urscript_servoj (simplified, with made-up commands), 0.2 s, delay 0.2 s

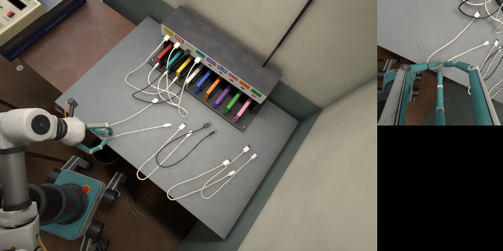R joints -21 0 -31 132 -34 -103 124, 309 -178 30, 28 -27 -92, -31 -93 18, 19, tips 0 -16 200, 14 8 199, -14 8 199. Torso joints 465. Base. Camera 180 -464 841, 32 3 -95, 33 -94 8
servoj([-0.3737, 0.0013, -0.5451, 2.3037, -0.5920, -1.8007, 2.1656])
rq_move(227)
set_thumb([0.000, -0.016, 0.200])
set_index([0.014, 0.008, 0.199])
set_middle([-0.014, 0.008, 0.199])
set_torso([0.465])
set_base([0.000, 0.000, 0.0000])

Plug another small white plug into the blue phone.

servoj([-0.3792, 0.0520, -0.5207, 2.3316, -0.6824, -1.7154, 2.2607])
rq_move(226)
set_thumb([0.000, -0.017, 0.200])
